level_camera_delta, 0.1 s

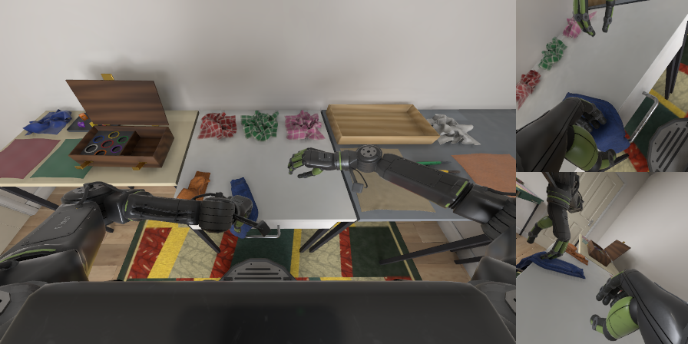R 137 511 351, -48 87 12, -85 -49 21, 24, tips 15 27 124, 21 66 125, 4 67 125, -13 67 122, -27 68 110. L -51 559 190, -6 98 -19, -33 -20 -92, 44, tips 15 -17 124, 21 -76 125, 4 -77 125, -13 -77 122, -28 -80 109. Base. Head 0 55. Camera 1362, 0 82 57, 100 0 0

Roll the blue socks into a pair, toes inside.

R500500500500500500499t500500500i500500500m500500500r500500500l500500500 L500501500499500500501t500500500i500500500m500500500r500500500l500500500 B500500500 E499500
